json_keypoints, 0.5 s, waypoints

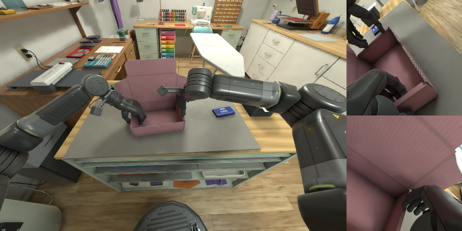R 527 -118 93, -1 0 -100, 100 0 -1, 60, tips 15 8 124, 21 82 125, 4 83 125, -13 83 122, -28 85 110. L 517 100 40, 0 9 -100, -2 100 9, 20, tips 16 -33 123, 21 -68 125, 4 -68 125, -12 -67 121, -27 -66 109. Base. Head -9 39. Camera 155 -14 468, 66 -12 -74, -16 -99 2
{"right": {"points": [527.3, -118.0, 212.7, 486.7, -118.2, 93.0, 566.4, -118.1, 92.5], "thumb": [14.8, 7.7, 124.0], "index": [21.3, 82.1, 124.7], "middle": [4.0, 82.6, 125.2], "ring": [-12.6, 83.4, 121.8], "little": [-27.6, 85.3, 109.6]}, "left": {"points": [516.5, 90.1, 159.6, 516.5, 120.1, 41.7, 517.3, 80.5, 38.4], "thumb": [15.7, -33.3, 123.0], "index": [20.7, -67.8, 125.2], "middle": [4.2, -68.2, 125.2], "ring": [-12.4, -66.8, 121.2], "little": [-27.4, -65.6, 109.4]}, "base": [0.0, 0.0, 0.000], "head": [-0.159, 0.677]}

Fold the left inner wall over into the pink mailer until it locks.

{"right": {"points": [527.2, -118.5, 208.2, 495.5, -119.2, 88.2, 559.2, -118.9, 88.3], "thumb": [14.7, 18.1, 125.0], "index": [20.4, 83.2, 125.7], "middle": [4.0, 82.7, 125.2], "ring": [-11.8, 83.6, 121.7], "little": [-27.5, 85.7, 109.5]}, "left": {"points": [517.6, 92.6, 158.3, 517.6, 114.7, 39.8, 518.1, 92.6, 37.8], "thumb": [17.7, -53.0, 116.1], "index": [20.9, -56.3, 122.3], "middle": [4.1, -62.4, 123.3], "ring": [-12.5, -65.5, 120.4], "little": [-27.4, -66.7, 109.4]}, "base": [0.1, 0.1, 0.000]}
